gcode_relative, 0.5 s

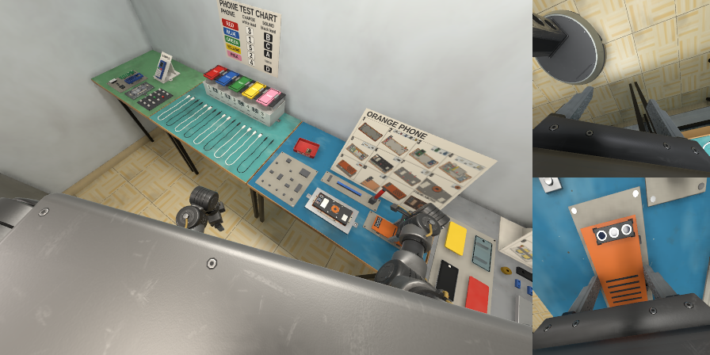R 462 -480 23, 0 0 -100, 93 -36 0, 75. L 309 287 63, 0 0 -100, 80 60 0, 94. Base. Camera 115 17 841, 50 13 -86, 26 -97 0

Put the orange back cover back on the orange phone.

T1 G91 G1 X5.1 Y32.3 Z27.4 A0.0 B0.0 C0.0 S65.1
